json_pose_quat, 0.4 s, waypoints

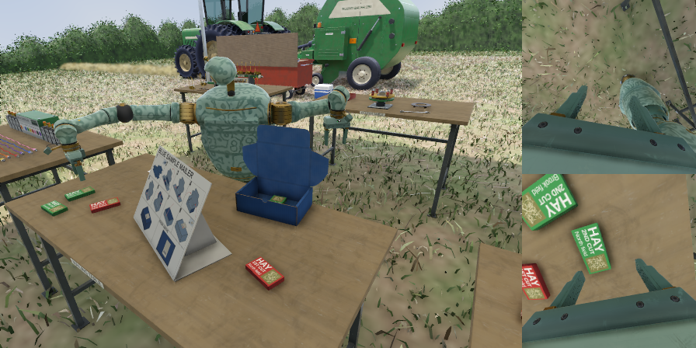R 504 -641 84, 1 -1 -100, -62 -78 0, 91. L 218 501 164, -1 0 -100, 30 -95 0, 76. Base. Camera 1573 390 623, -89 -16 -42, -16 99 -4
{"right": {"position": [0.504, -0.641, 0.084], "rotation": [0.003, 0.945, -0.328, 0.004], "gripper": 0.091}, "left": {"position": [0.218, 0.501, 0.164], "rotation": [0.001, 0.989, 0.150, -0.004], "gripper": 0.076}, "base": [0.000, 0.000, 0.000]}

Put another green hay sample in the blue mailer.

{"right": {"position": [0.504, -0.641, 0.085]}, "left": {"position": [0.218, 0.502, 0.164], "rotation": [0.002, 0.989, 0.150, -0.004]}, "base": [0.004, -0.033, 0.061]}
